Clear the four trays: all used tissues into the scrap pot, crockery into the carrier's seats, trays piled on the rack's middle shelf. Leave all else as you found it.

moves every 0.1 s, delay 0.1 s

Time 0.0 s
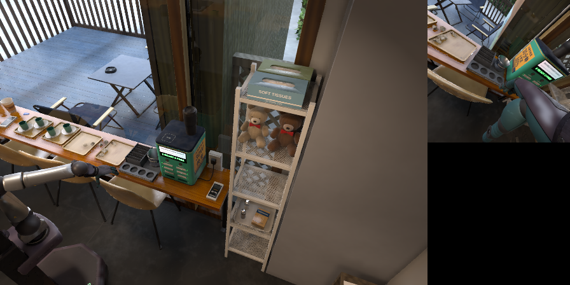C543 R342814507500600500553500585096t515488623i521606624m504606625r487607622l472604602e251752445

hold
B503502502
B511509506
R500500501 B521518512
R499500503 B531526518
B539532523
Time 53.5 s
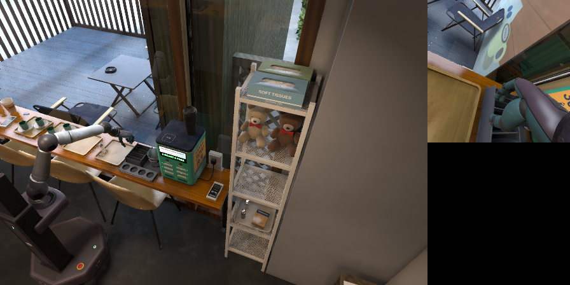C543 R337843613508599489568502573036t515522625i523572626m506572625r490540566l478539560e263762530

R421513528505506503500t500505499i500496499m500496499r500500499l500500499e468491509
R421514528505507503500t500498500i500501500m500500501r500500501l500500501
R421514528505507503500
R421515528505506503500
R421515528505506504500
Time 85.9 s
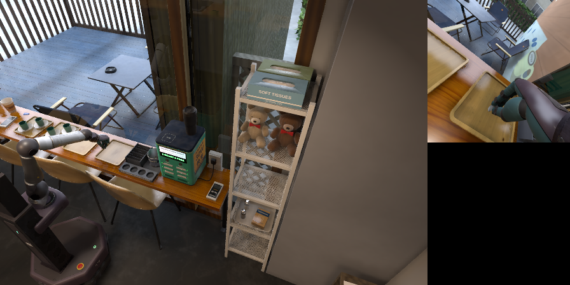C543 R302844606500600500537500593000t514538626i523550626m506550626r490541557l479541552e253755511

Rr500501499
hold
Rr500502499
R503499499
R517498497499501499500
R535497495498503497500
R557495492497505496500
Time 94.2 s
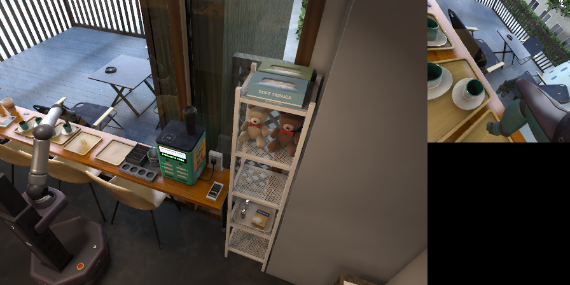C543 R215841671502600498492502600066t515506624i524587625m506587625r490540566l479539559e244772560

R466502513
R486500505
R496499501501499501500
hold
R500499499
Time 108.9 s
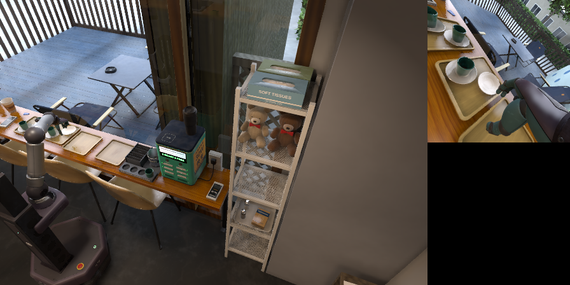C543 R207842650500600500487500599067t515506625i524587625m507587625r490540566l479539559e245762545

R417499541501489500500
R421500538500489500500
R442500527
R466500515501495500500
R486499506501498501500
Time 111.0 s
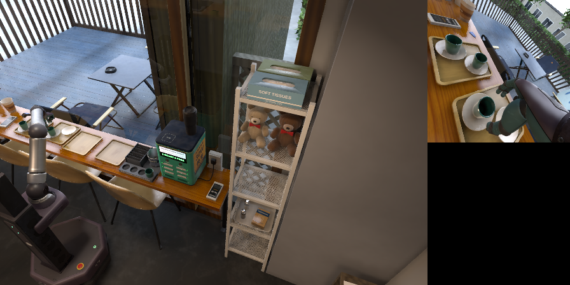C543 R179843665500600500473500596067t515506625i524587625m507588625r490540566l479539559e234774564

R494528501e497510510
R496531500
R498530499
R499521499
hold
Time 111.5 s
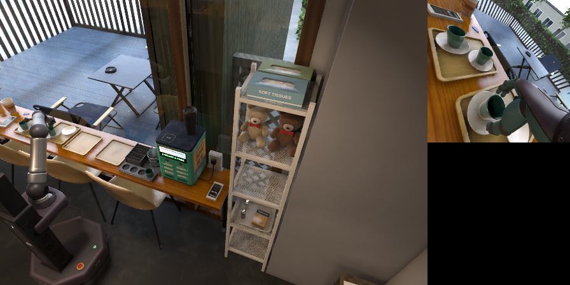C543 R177855665500600500473500596067t515506625i524587625m507588625r490540566l479539559e233777567

hold
Rt500505500i500494500m500494500
Rt500511500i500488500m500488500
Rt500511500i500488500m500488500
Rt500510500i500495500m500495500
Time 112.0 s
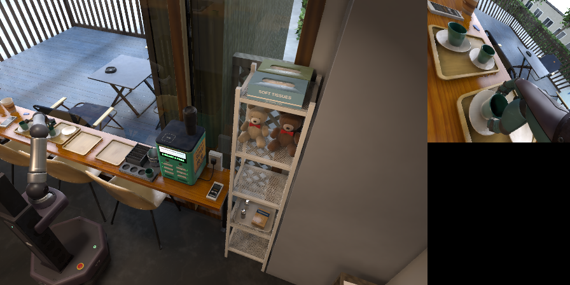C543 R177856665500600500473500596049t515514625i524577626m506578625r490540566l479539559e233777568

Rt500499500
Rt501514498i499492499m500493498r500500498l500500499
R501499499t503530493i498484497m499485496r500500497l500500497
Rt504541487i498480495m499481493r500500497
Ri498480495m499482494r500500497l501500498
Rt503541486i498476494m500479493r500500497l501501498
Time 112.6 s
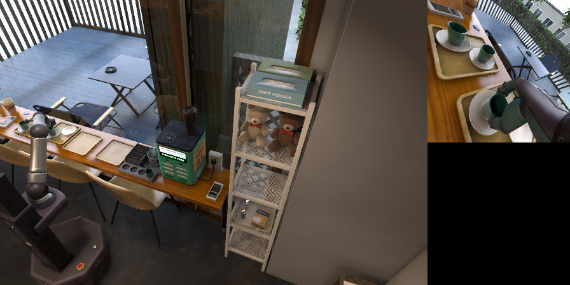C543 R177856665500600500473500596045t515517624i524576625m506576625r490540563l479540556e233777568

Rr500500497l501501498
Rt503537488i498479495m500481494r500500497l500500498
Rt503532491i497482496m499484495r500500497l500500498
Rt503526494i497485497m499486497l500500498
Rt502522496i498487498m500488498r500501498l500501498
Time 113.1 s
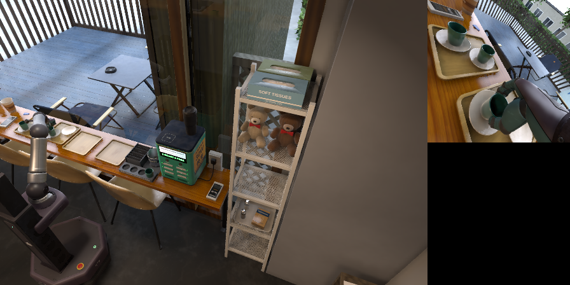C543 R177856665500600500473500596045t514516624i524576625m506576625r490540558l479540553e233777568

R501497499t502519497i499488498m500490498
R501487499t502518497i499489499l500501499
R501476498t502518497m500491498r499501499
R503462497t502525495i498487498m500489497
R508454495500501500500t502528494i498485497m500487496r499501499
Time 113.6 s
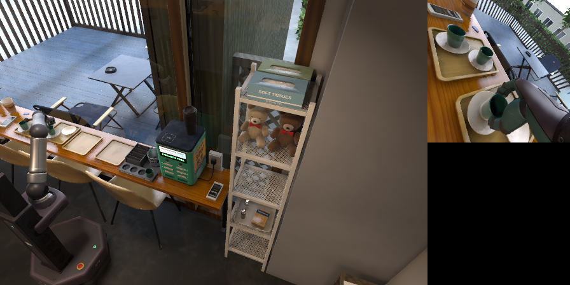C543 R177850665500600500474500596046t515515625i524576626m506575626r490541557l478542551e233776566

R522457488500504500500t502529494r500502499
R539467479500508500500
R558479470500511500500
R570489463500513500500
R578495459500515500500t502527494e522471446
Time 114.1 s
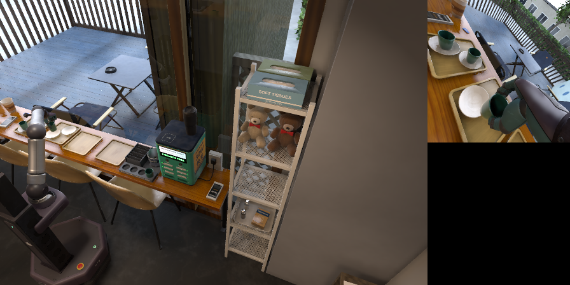C543 R193838657500600500484500599045t515515625i524576626m506575625r490543556l478542551e239766553

R581498457500515500500
R582499457500515500500
R581499457499515500500
R581499457499516500500
R582499457499516499500
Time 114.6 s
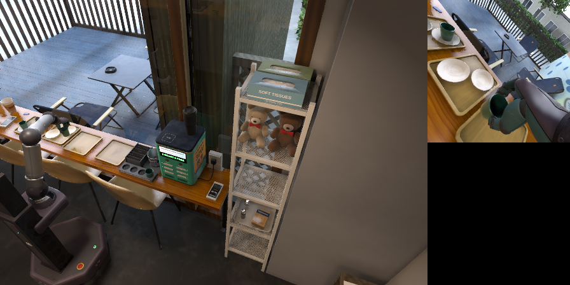C543 R225838640499600500505500600045t515515625i524575626m506575625r490543556l478542551e244757531

R582498456500516499500
R582498456500516499500
R582498457500516500500
R582499457500516500500
R582499457500515500500
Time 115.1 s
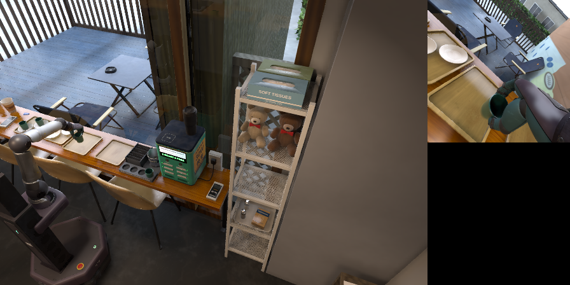C543 R258838624500600500526500596045t515515625i524575626m506575625r490543556l478542551e240753515

R581498457500515500500
R581498456499515500500
R581498456499516500500
R581498456500516500500
R582498457500516499500
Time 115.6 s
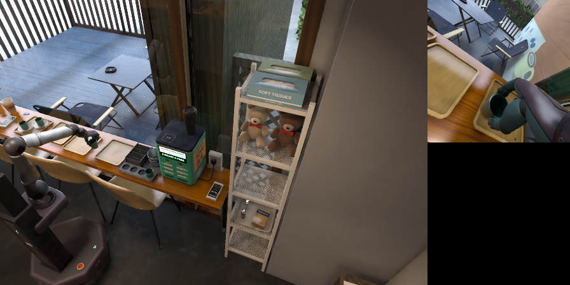C543 R290837607499600500546500589045t515515625i524575626m506575625r490543556l478542551e238753510

R582499457500516499500
R582499457500515499500
R581499457500515500500e527503502
R581499457500515500500e531505502
R581499456500516500500e534507502
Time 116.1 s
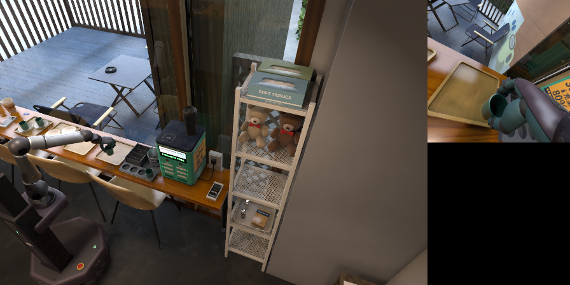C543 R322837590499600500564500577045t515515625i524575626m506575625r490543556l478542551e246754511

R581499457500516499500e536509503
R580499457500515499500
R578500458500514499500
R573503460500511500500
R568505464500508500500
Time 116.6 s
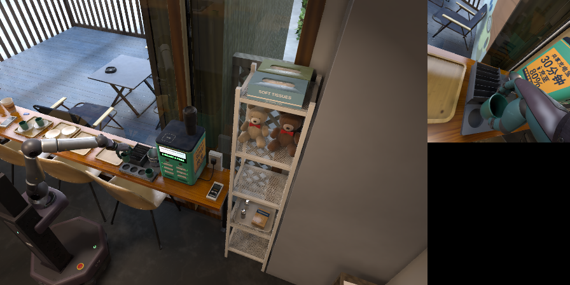C543 R354837573500600500578500563045t515515625i524575626m506575625r490543556l478542551e261758512

R562508467500505500500
R555510471500503499500
R538508478
R522505487
hold
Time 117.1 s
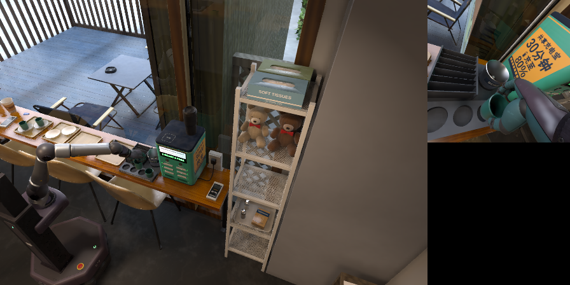C543 R374841563499600500581500559045t515515625i524575626m506575625r490543556l478542551e275764511

hold
hold
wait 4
R498498500
R497498500
hold
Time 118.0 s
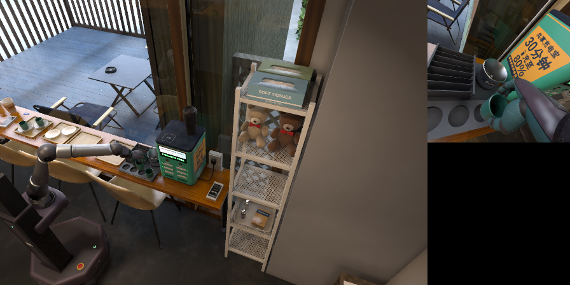C543 R374841563500600500581500559045t515515625i524575626m506575625r490543556l478542551e275764511

hold
Rt501526494
hold
hold
R499506499
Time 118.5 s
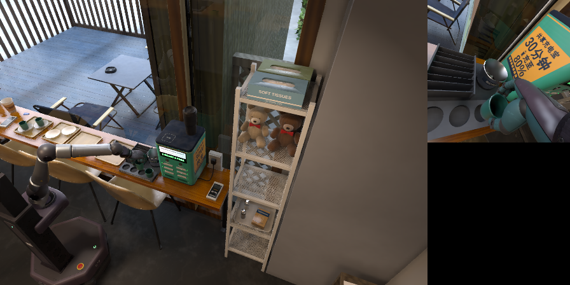C543 R374841563500600500581500559045t514515624i524575626m506575625r490543556l478542551e275764511

R500513500
R500523500
R500528500
R499529500
R499526500
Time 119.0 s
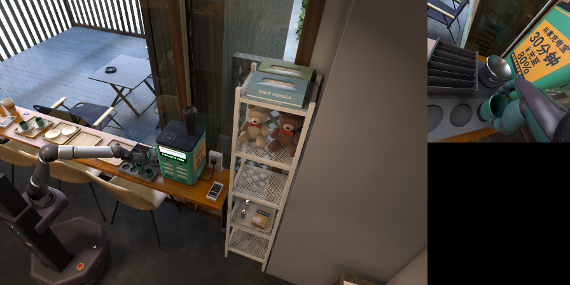C543 R374849563500600500581500559045t514515624i524575626m506575625r490543556l478542551e278766511

R499522499
R499519499
R499513499
Rt502521497i499489498m500490498
Rt501507499i500496499m500497499
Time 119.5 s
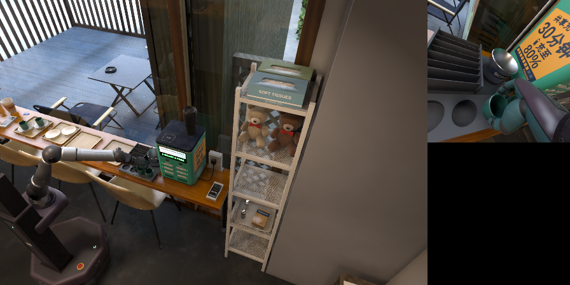C543 R374856563500600500581500559045t514515624i524575626m506575626r490543556l478542551e280768512

Rt500499500i500501500m500501500
Rt500497500i500503500m500503500
Rt500496500i499505500m500505500
Rt500492500i499511500m500510500r500498504l500499502
Rt501495500i500508500m500507500r500499503l500498505
Rt501498500i500504500r500498507l500499504
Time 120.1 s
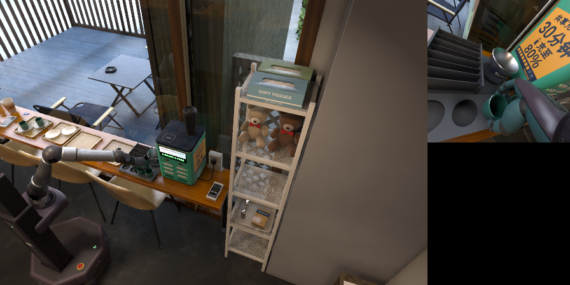C543 R374857563500600500581500559062t514508625i524585626m506584626r490542558l478541553e280768512

hold
Rt500501500i500499500r500500504l500500502
Rr500500502
Rr500500502l500500502
hold
Rr500500501l501500501
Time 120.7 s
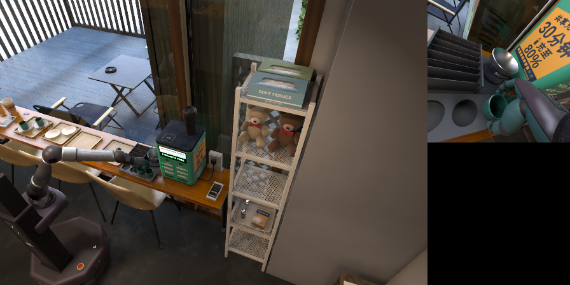C543 R374857563500600500581500559063t515508625i524586626m506585626r490540566l479540558e280768512

Rl501500501
R499498500
R499490500l500499501
R499480500
R497468500
R493462502500499500500
R478466511500496500500
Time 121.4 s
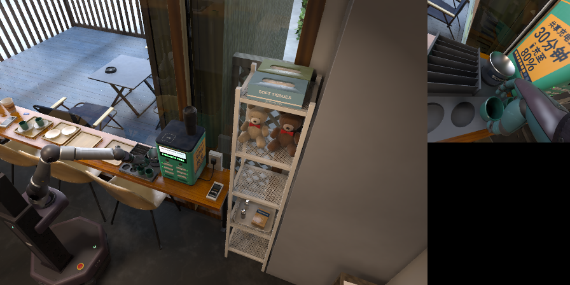C543 R374849563500600500581500559063t515508625i524586626m506585626r490540566l478539559e277766512

R462473521500493500500
R444484531500490500500
R432491537500488500500
R425496541500487500500
R423498542500487500500t500498500i500502500m500502500
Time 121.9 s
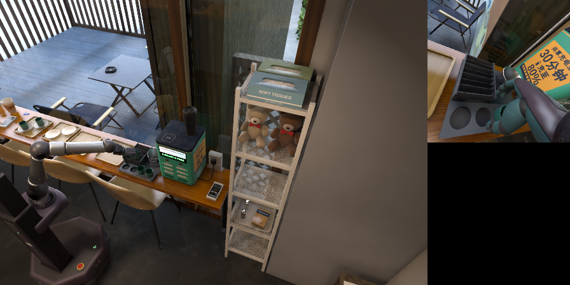C543 R353842575500600500572499569063t515508625i524586626m506585626r490540566l478539559e264759512

R422499543500486500500
R422499542500486500500
R421499542500486501500
R422499542500486501500
R422500542500486501500
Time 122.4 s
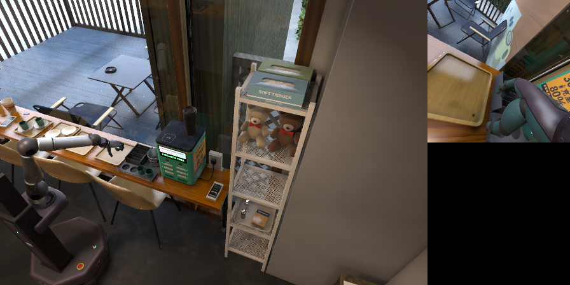C543 R323842593500600500558500582067t515506625i524587626m506587626r490540566l478539559e250755513

R422500542500486500500
R422500542500486500500
R422499542500486500500
R422499542500486500500
R422499542500486501500e499500507
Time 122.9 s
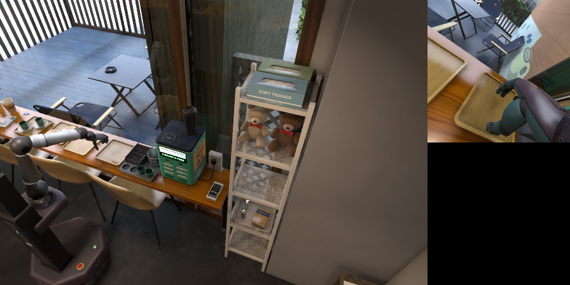C543 R292842610501600500541500591067t515506625i524587626m506587626r490540566l478539559e243753514

R422500542500486501500
R423500542500486501500
R422500542500486500500
R422499543501487500500
R422499542501487500500
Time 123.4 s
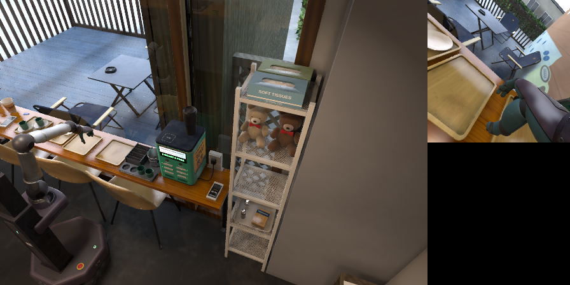C543 R261842627500600499523501597067t515506625i524587626m506587626r490540566l478539559e245754520

R423499543501486500500
R423499542500486501500
R422499542500486501500
R422499542501486500500
R422499542501486500500
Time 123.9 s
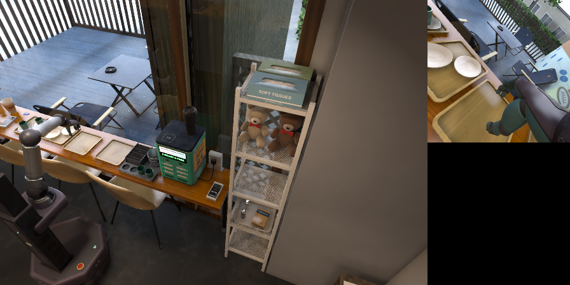C543 R231842645500600499504501600067t515506625i524587626m506587626r490540566l478539559e245758536

R422499542501486500500e491521550
R423500541500487501500e489525552
R423500541500487501500
R427500539501487500500
R446499529501490500500
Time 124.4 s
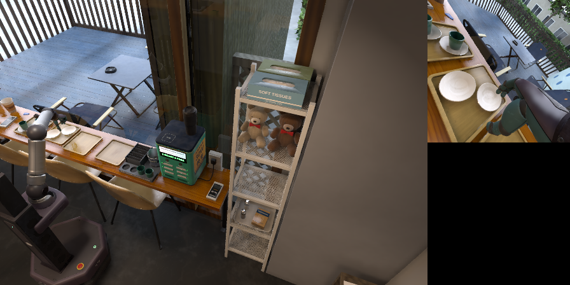C543 R200842663500600499486501599067t515506625i524587626m506587626r490540566l478539559e240768556

R469499516
hold
R496499501
hold
hold
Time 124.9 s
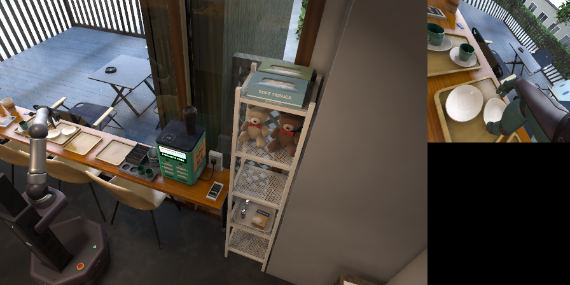C543 R192842667500600500481500598067t515506625i524587626m506587626r490540566l478539559e237772562

hold
hold
hold
hold
R502498498
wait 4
